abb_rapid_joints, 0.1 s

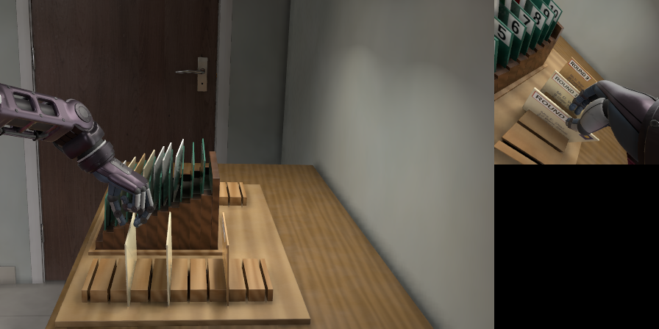R joints 109 66 -123 125 -130 57 -107, 471 -230 140, 0 0 -100, 100 1 0, 13, tips 13 27 104, 20 52 105, 6 52 105, -8 34 55, -19 34 49. Torso joints 652. Base. Camera 574 -1237 521, 10 96 -26, 100 -9 4
MoveAbsJ [108.8,66.0,-122.9,125.0,-130.1,56.9,-106.7], vmax, fine, tool0;
g_MoveTo 12.9;
Set_thumb [12.7,26.6,104.0];
Set_index [20.0,52.0,105.5];
Set_middle [5.7,52.1,105.0];
Set_ring [-8.3,34.1,55.2];
Set_little [-18.5,33.6,49.1];
Set_torso [652.4];
Set_base [0.0,0.0,0.0];

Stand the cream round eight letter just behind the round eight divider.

MoveAbsJ [106.5,65.7,-123.2,124.6,-132.9,55.9,-105.0], vmax, fine, tool0;
g_MoveTo 4.4;
Set_thumb [12.7,30.6,104.1];
Set_index [20.0,46.0,105.5];
Set_middle [5.7,47.2,105.0];
Set_ring [-8.4,34.2,54.8];
Set_little [-17.5,32.6,50.1];
Set_base [0.0,0.1,0.0];
